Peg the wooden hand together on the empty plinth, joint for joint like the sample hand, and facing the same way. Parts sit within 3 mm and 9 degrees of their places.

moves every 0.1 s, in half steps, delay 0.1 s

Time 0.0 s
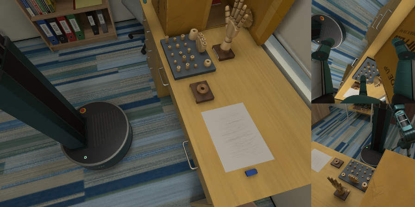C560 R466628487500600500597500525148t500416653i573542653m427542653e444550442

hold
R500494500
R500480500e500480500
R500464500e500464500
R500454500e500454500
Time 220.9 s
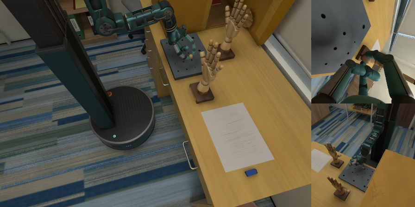C560 R536665414562559447523423441029t500529606i515509653m481511652e442616415

R505476477463484499500
R506474481463484499500
R506476481465484500500
R505474483465486500500
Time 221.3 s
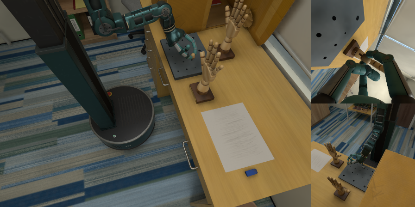C560 R537660409569544442528410466029t500529606i515509653m481511652e440616415

R505472483463486499500
R505470486462486500500
R505470488462488500500
R505470488463488499500
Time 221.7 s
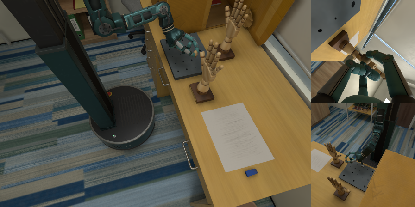C560 R539654406575528440531405494029t500529606i515509653m481511652e440616415

R504468490462488497500
R504468493460490499500
R503468494460492499500
R503466497462492497500
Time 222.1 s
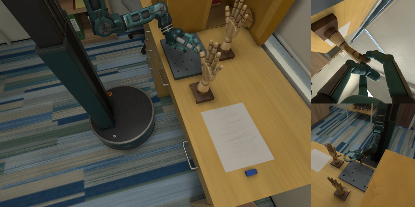C560 R540646404580511441529407522029t500529606i515509653m481511652e439616415

R501468499462492497500
R501472499462492497500
R500476497463494496500
R501478496473496497500
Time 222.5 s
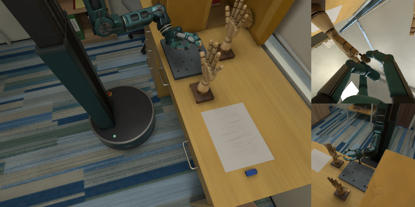C560 R540640404583494445526416548029t500529606i515509653m481511652e439616415

R503482494486498498500
R503490494
hold
hold
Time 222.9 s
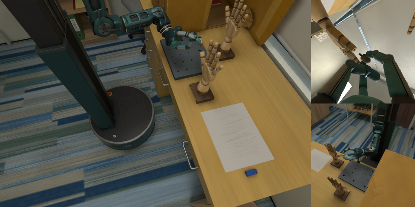C560 R541637403584488447524421556029t500529606i515509653m481511652e439616414

hold
R501506493501500499500
R502510486503498497500
R503514481
R503514481500498500500
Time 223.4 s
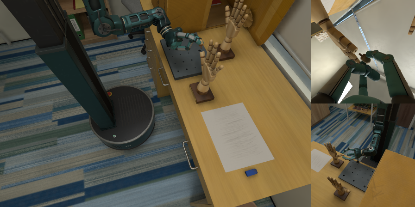C560 R541638402584487447523420556029t500529606i515509653m481511652e438616414

R502512486
R502510489
R504508490
R502508491
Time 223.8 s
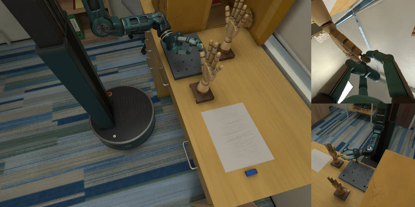C560 R542640398584487448522420556029t500529606i515509653m481511652e438616414

R503504494
hold
R500500500
hold
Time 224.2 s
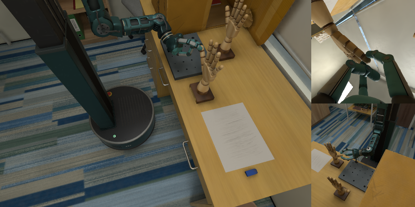C560 R542641397584487448522420556029t500529606i515509653m481511652e438616414

Ri502501500m499501500
hold
hold
Rt500500499i502501500m498501500
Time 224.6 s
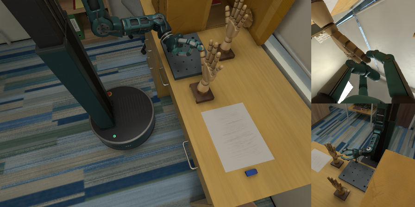C560 R542641397584487448522420556030t500529606i516509653m481511652e438616414

hold
hold
Rt500500501i502501500m499501500
Rm499501500
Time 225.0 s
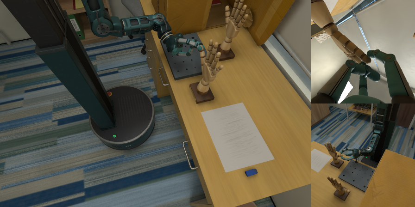C560 R542641397584487448522420556033t500529605i518510653m479512652e438616414

hold
Ri502501500m499501500
Rt500500499
Rm499501500
Ri502501499
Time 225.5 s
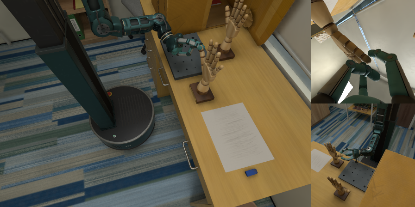C560 R542641397584487448522420556036t500529606i520512653m477513653e438616414

R499500501i502501500m498501500
R488502508t500500501
R475502515i501501500m498501500
R457496526i501501500m498501500
R446484535t500500499m498501500
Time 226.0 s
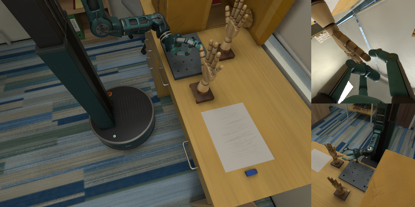C560 R540641399584487448522420556039t500529606i522513653m476514653e436616413

R441462541i501501500m498501500
R444444541i501501500
R455432534t500500501
R469428528i501501500
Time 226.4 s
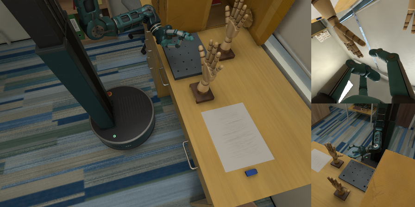C560 R528635407585488448523420556041t500529605i523513653m474515653e430616409

R482440519
R492458512i501501500
R496478504t500500499
R499490501i501501500
